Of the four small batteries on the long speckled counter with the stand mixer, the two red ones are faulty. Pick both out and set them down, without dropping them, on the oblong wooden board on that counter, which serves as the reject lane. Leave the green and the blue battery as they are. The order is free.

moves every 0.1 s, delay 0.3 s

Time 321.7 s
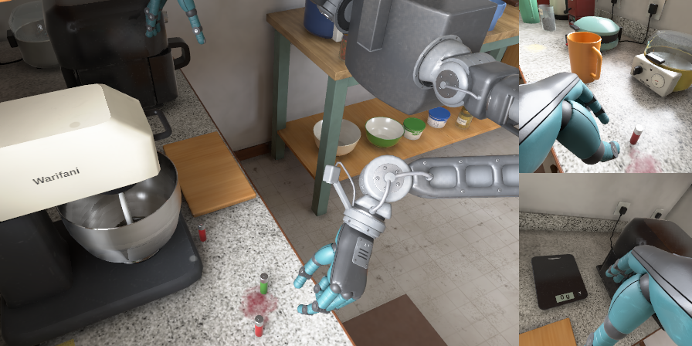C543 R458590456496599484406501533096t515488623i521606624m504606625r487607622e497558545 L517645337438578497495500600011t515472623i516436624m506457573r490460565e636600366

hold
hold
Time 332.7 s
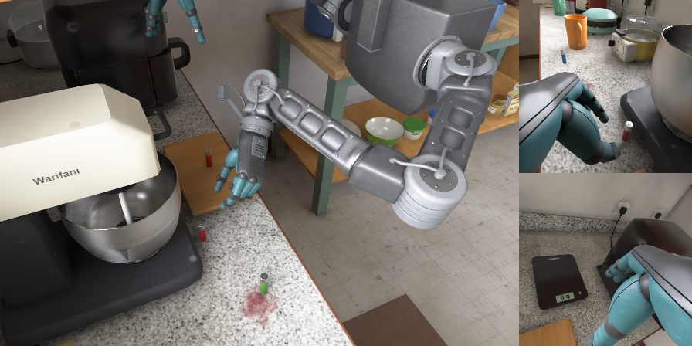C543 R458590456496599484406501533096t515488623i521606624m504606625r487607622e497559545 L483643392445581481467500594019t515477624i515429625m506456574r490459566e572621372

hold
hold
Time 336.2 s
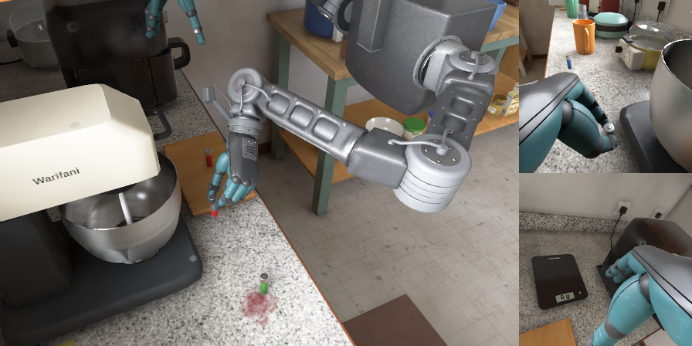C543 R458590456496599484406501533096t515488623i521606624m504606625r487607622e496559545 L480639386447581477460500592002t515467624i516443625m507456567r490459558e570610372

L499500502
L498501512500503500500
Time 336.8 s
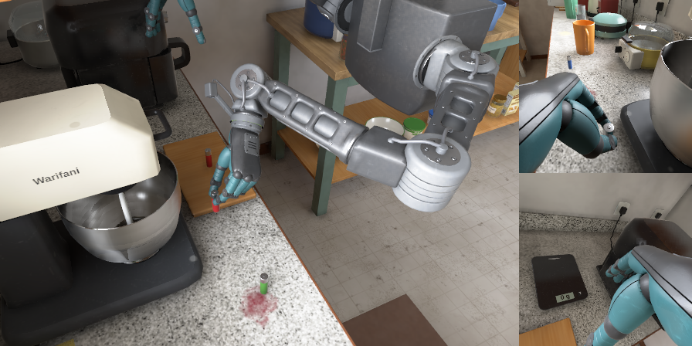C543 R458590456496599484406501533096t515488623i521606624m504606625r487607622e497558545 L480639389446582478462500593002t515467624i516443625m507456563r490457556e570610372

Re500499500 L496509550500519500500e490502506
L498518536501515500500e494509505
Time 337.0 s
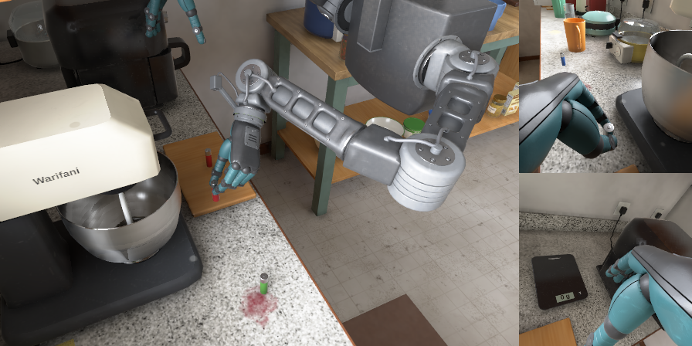C543 R458590456496599484406501533096t515488623i521606624m504606625r487607622e497559545 L479640398445582484472500596002t515467624i516443625m507456563r490457556e568611373

L499526521501509500500e498510502
L500527508
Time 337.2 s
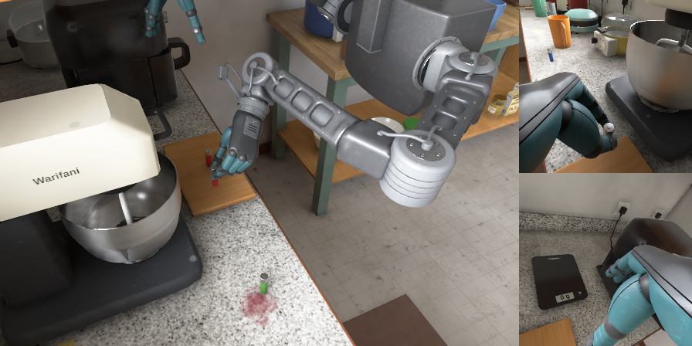C543 R458590456496599484406501533096t515488623i521606624m504606625r487607622e497559545 L478641410443582491485501599002t515467624i516443625m507456563r490457556e565610375

L501519503
L500508500
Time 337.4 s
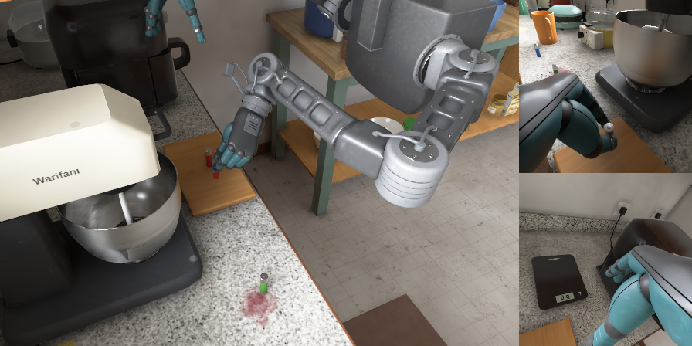C543 R458590456496599484406501533096t515488623i521606624m504606625r487607622e497558545 L478645417442582497495500600002t515467624i516443625m507456563r490457556e564612376

Lt501490497i501508497m500499499r500499500
Lt501494499i501505499m500499500
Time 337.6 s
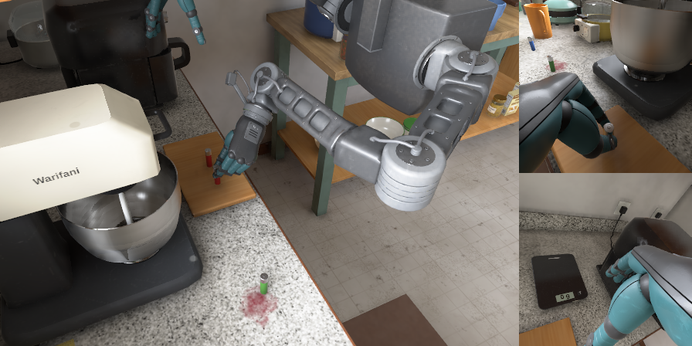C543 R458590456496599484406501533096t515488623i521606624m504606625r487607622e497559545 L478651418442582498497500600002t515467624i516443625m507456563r490457556e563614376

Lm500500501r500500501
Lt501496499i501504499
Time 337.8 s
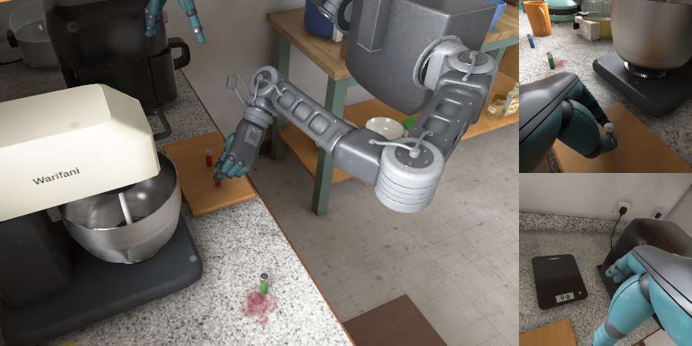C543 R458590456496599484406501533096t515488623i521606624m504606625r487607622e497558545 L478652418442582498497500600003t515467624i516443625m507456563r490457556e564615376

Lt500498499i500502499m500501500
Lt500501499i500500499m500500499r500500499
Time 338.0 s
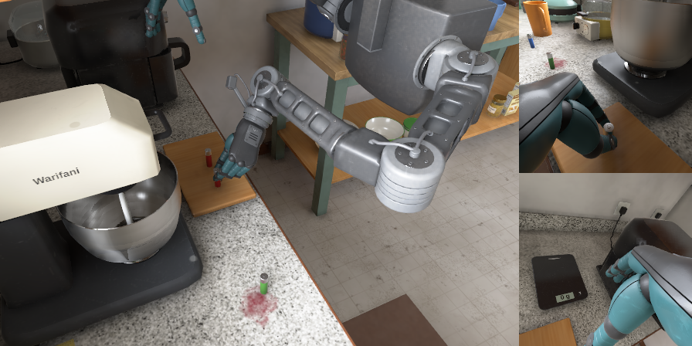C543 R458590456496599484406501533096t515488623i521606624m504606625r487607622e497558545 L478652418442582498497500600003t515467624i516442626m507455563r490457556e564615376

Lt500503500i500497500
Lt500505500i499495500
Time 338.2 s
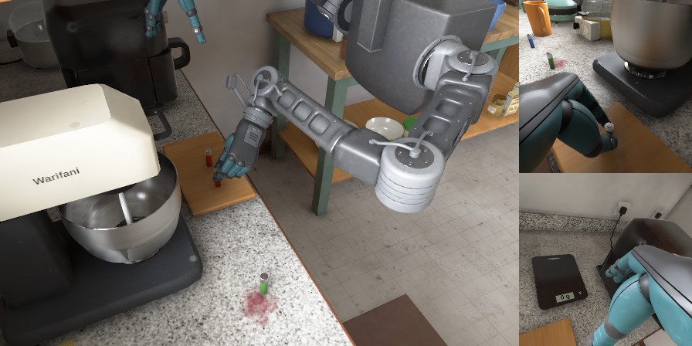C543 R458590456496599484406501533096t515488623i521606624m504606625r487607622e497558545 L478652418442582498497500600003t515467624i516442626m507456564r490457557e564615376

Lt500517500i499482500m500501505r500501504
Lt500519500i499479500m500501504r500503506
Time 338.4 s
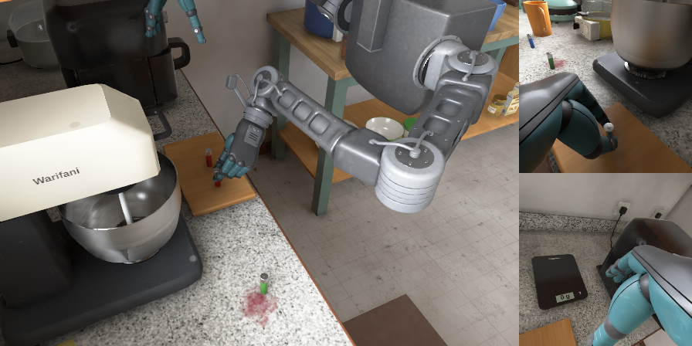C543 R458590456496599484406501533096t515488623i521606624m504606625r487607622e497558545 L478652418442582498497500600005t515468624i516441625m507456563r490457556e564615376

Lm499501508r500502508
L500498500t500507500m499500506r500501506
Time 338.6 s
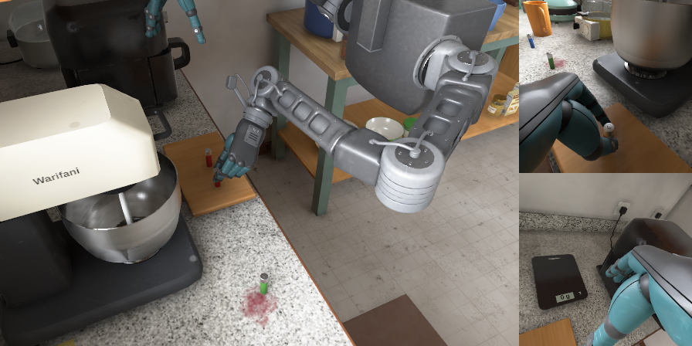C543 R458590456496599484406501533096t515488623i521606624m504606625r487607622e497558545 L478652418442582498497500600010t515471624i516438625m507456563r490457556e564615376

L502491500i500498500m500500506r500500504
L506481500
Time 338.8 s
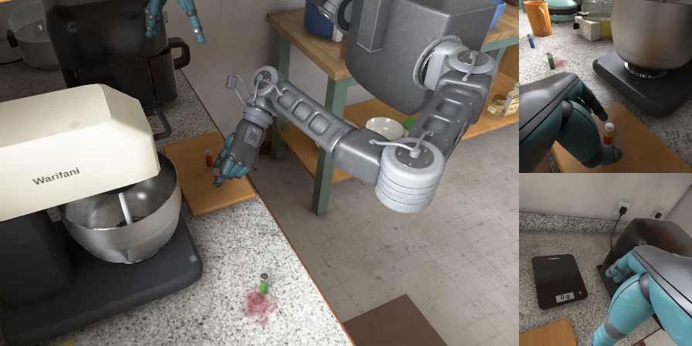C543 R458590456496599484406501533096t515488623i521606624m504606625r487607622e497558545 L478652418442582498497500600033t515486624i515420625m507457568r490460561e564615376

L511467500r500500501
L515456501r500500501e505479495
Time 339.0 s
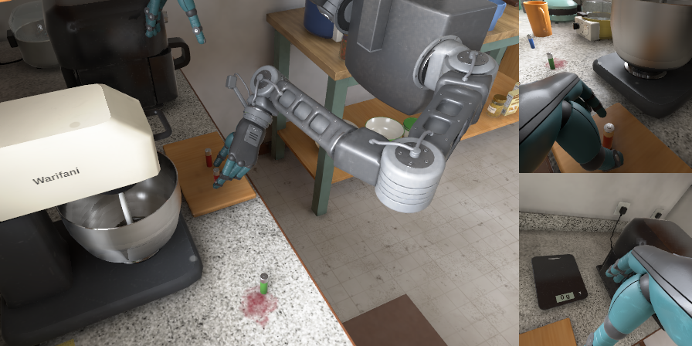C543 R458590456496599484406501533096t515488623i521606624m504606625r487607622e497558545 L478651418442582498497500600036t515488624i515418625m506457571r490460564e564615376

L518448501m500500501
L519447500e508469496
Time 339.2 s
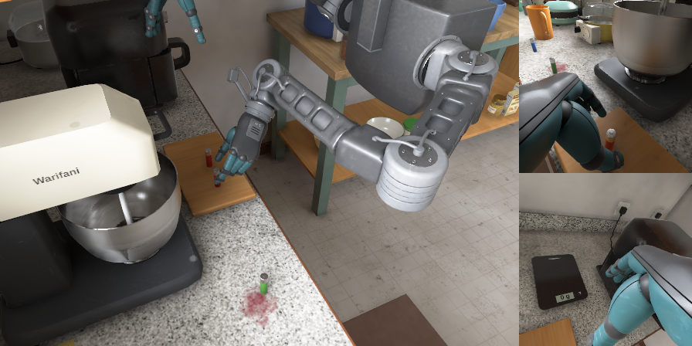C543 R458590456496599484406501533096t515488623i521606624m504606625r487607622e497558545 L480647418442582498497500600036t515489624i515418625m507457573r490460565e564614376

L516456501e508469497
L511468501500501500500e508470499
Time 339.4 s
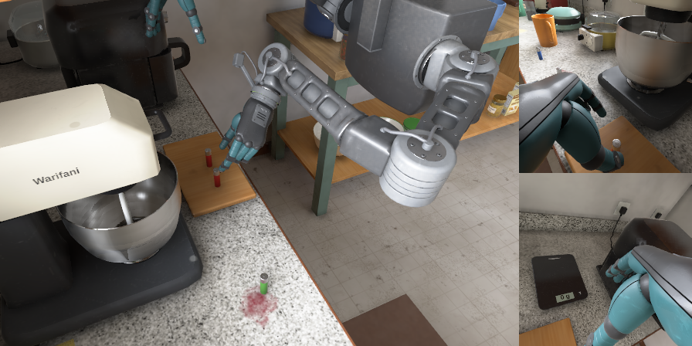C543 R458590456496599484406501533096t515488623i521606624m504606625r487607622e497558545 L484634418442582498497500600036t515489624i515418625m507457574r490460566e566608374

L506484500
hold
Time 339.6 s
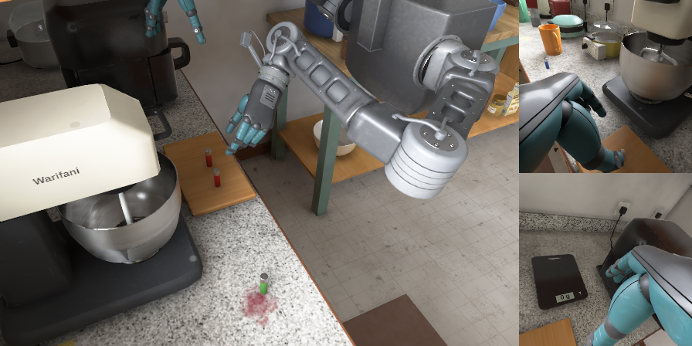C543 R458590456496599484406501533096t515488623i521606624m504606625r487607622e497558545 L488624418442582498497500600036t515489624i515418625m507457574r490460566e568601374

L500500500
hold
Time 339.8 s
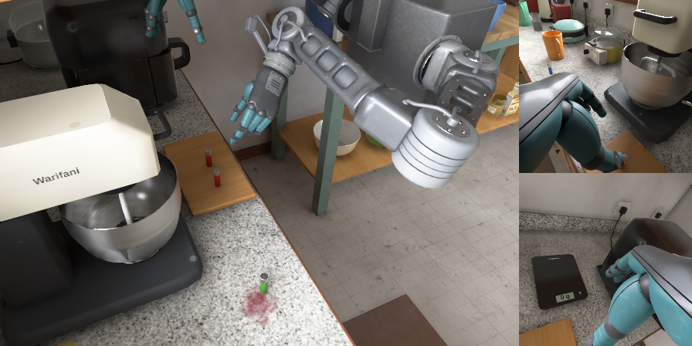C543 R458590456496599484406501533096t515488623i521606624m504606625r487607622e497558545 L489620418442582499497500600036t515489624i515418625m507457574r490460566e569597373

hold
hold
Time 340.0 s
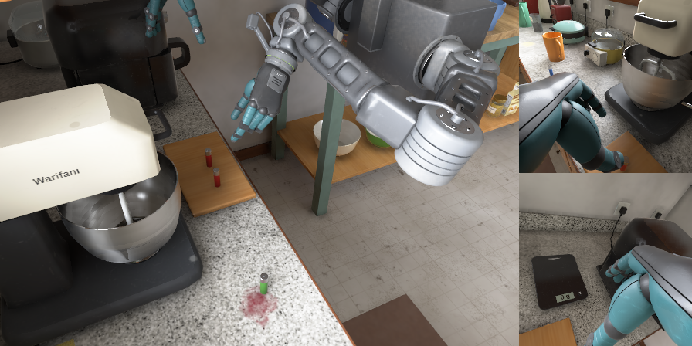C543 R458590456496599484406501533096t515488623i521606624m504606625r487607622e497558545 L489620418442582499497500600036t515489624i515418625m507457574r490460566e569597373

hold
hold
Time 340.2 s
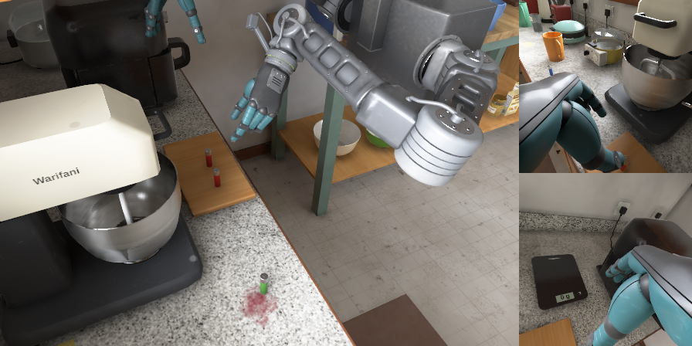C543 R458590456496599484406501533096t515488623i521606624m504606625r487607622e497558545 L489620418442582499497500600036t515489624i515418625m507457574r490460566e569597373

hold
hold
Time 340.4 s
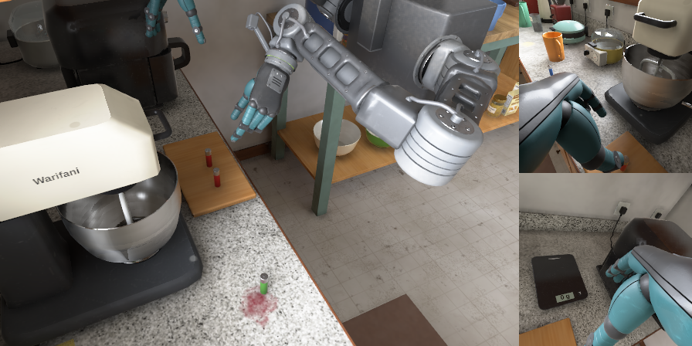C543 R458590456496599484406501533096t515488623i521606624m504606625r487607622e497558545 L489620418442582499497500600036t515489624i515418625m507457574r490460566e569597373

hold
hold
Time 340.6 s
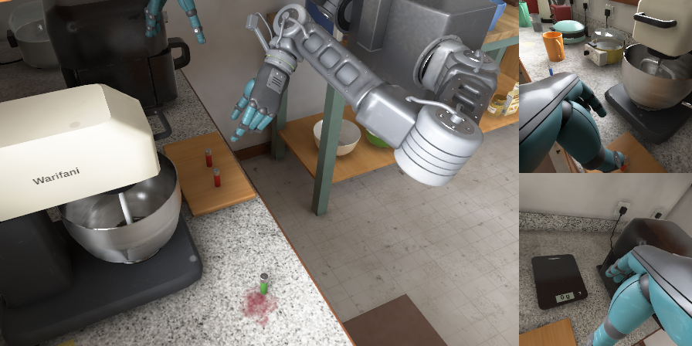C543 R458590456496599484406501533096t515488623i521606624m504606625r487607622e497558545 L489620418442582499497500600036t515489624i515418625m507457574r490460566e569597373

done
